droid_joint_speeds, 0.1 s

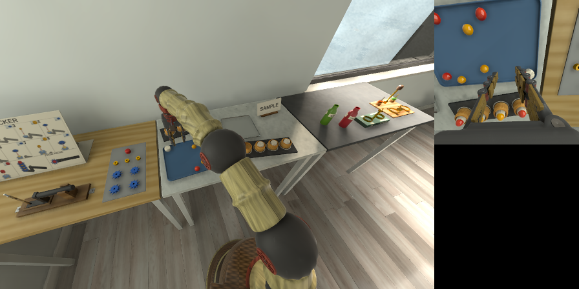R joints -42 28 33 43 0 76 17, 580 493 101, 0 0 -100, -42 91 0, 44. Torso joints 101. Base. Camera 54 207 728, 64 8 -77, 13 -99 0

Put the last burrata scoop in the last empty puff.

[-0.23, 0.48, -0.28, -0.36, 0.00, 0.16, 0.20, 0.67, 0.000, 0.000, 0.000, 0.00]
